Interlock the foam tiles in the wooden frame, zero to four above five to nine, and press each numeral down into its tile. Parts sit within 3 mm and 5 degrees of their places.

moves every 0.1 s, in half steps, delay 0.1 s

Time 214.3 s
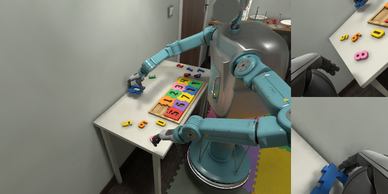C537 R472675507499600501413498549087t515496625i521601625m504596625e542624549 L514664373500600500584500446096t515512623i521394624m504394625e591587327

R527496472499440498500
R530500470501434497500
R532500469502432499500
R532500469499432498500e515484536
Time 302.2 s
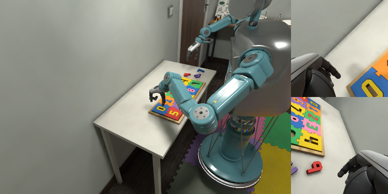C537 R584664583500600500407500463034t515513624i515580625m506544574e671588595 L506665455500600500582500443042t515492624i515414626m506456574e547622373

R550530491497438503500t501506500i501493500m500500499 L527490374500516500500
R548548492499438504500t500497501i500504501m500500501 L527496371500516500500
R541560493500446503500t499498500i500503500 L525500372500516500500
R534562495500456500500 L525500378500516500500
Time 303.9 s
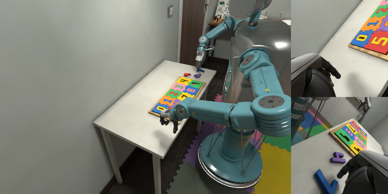C537 R599685581499600497448497415026t515519624i515575625m506544574e664595598 L517664404499600500568500426042t515492624i515414626m506456574e580587339

R500502500i500496500
Rt500503500i500496500
Rt500504500i500496500
Ri500496500
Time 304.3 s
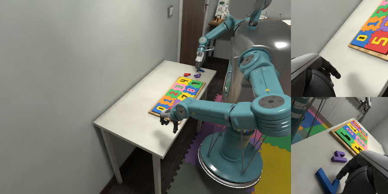C537 R599686581499600498448497415020t515522624i516571625m506544574e664595598 L517663404499600500568500426042t515492624i515414626m506456574e580587339

Rt500499500i499500500
Rt500500499i500499500m500500499
hold
Rt500502500i500498500m500500498
hold
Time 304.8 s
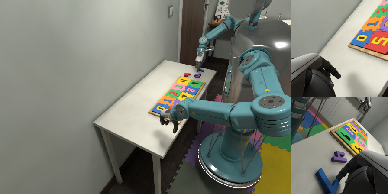C537 R599686581499600498448497415019t515523624i515570626m506544573e664595598 L517663404499600500568500426042t515492624i515414626m506456574e580587339

R500498500
R500480500t500502500
R500458500
R497450492t500502500i500498500
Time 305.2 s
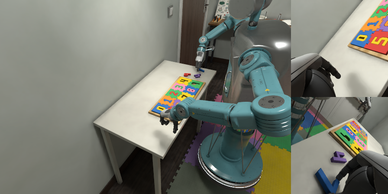C537 R599684581499600498448497415019t515523624i515570626m506544572e665594597 L517664404499600500568500426042t515492624i515414626m506456574e580587339

R490456481
R478468462
R467480441i500498499
R457490419
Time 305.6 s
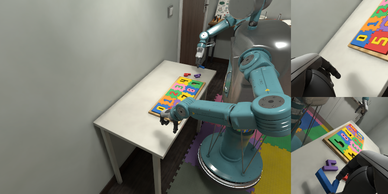C537 R596675577499600498448497415018t515523625i515570626m506544572e668591597 L517663404499600500568500426042t515492624i515414626m506456574e580587339

R449498404
R444500394500502500500
R443500390e428538511
R441498389
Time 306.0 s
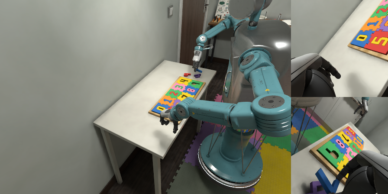C537 R586674557499600498448498415018t515523625i515569625m506544572e659597599 L517663404499600499568500426042t515492624i515414626m506456574e580587339

R440498390
R443502390499502501500
R443500390
R443500390e386544471
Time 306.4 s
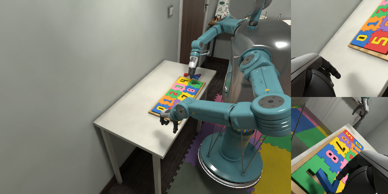C537 R573674533499600498447498415018t515523625i515569625m506544572e638607599 L517664404499600499568500426042t515492624i515414626m506456574e580587339

R441500392500502500500
R443504393
R446508395499502501500
R454512411499502501500
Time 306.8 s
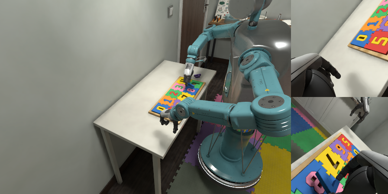C537 R561674510499600498447498415018t515523625i515569625m506544572e614617590 L517664404499600499568500426042t515492624i515414626m506456574e580587339

R462514429
R474514450
R486510471
R492506488
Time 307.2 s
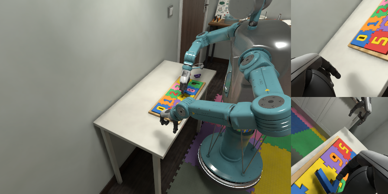C537 R552677494499600498446498416018t515524625i515569625m506544572e600624579 L517663404499600499568500426042t515492624i515414626m506456574e580587339

hold
hold
hold
hold
R499506499501500496500
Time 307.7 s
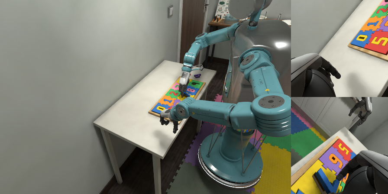C537 R551677492498600498446497416018t515524625i515569625m506544572e599624577 L517663404499600500568500426042t515492624i515414626m506456574e580587339

R499512499501500493500e490494494
R499516499
R500516500500500497500
R500514500
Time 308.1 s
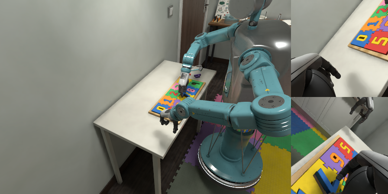C537 R551679492501600498446499416018t515524625i515569625m506544572e598624576 L517663404499600500568500426042t515492624i515414626m506456574e580587339

R500510500
hold
hold
hold
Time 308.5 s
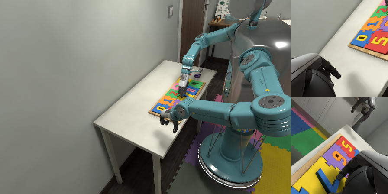C537 R551682492502600498446500416018t515524625i515569625m506544572e598625576 L517664404499600500568500426042t515492624i515414626m506456574e580587339

Rt500501500i500499500
Rt500499500i500499500
Ri500501500
Rt500498500i500502500
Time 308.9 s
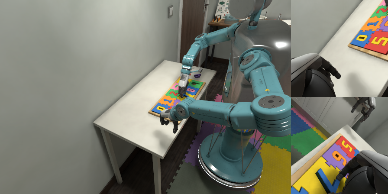C537 R551682492502600498446500416018t515523625i515569625m506544572e598625576 L517663404499600500568500426042t515492624i515414626m506456574e580587339

Rt500497500i500503500
Rt500496500i500504500
Rt500496500
hold
